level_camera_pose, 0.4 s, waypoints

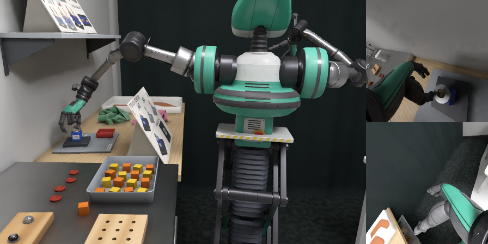R 508 74 1629, -61 47 63, 79 41 46, 96, tips 15 -12 123, 21 106 124, 4 106 125, -13 107 122, -28 104 102. L -512 406 1315, 1 100 0, 62 0 79, 48, tips 13 -20 123, 24 -83 125, 6 -83 125, -10 -40 66, -22 -39 59. Base. Camera 507, 0 27 96, 100 -1 0
R627518657439547563579541546096t500500500i500500500m500500500r500500500l500500500 L372601579501600500562500579048t500500500i500500500m500500500r500500500l500500500 B500500500

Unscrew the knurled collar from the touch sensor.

R626518658439548563579541546096 L373601587503600496562501578057t499509501m500500501
